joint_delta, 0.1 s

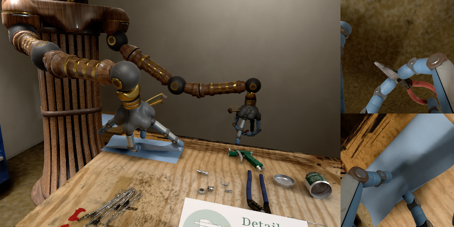R joints -3 81 -71 26 96 -99 74, 820 66 909, -34 33 -88, 62 -63 -47, 33, tips 0 -27 179, 147 0 157, 0 25 179, -147 0 157. L joints 39 55 5 47 -4 -101 -20, 693 769 762, 0 0 -100, -92 -39 0, 12, tips 0 15 161, 115 0 177, 0 -16 161, -116 0 176. Torso joints 252. Camera 1556 -275 1269, -81 51 -30, 52 85 5

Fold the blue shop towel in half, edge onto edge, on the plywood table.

R500500500500500500500497t500502500i500500500m500500500r500500500 L500500500501499500500488t500489492i500500500m500518487r500500500
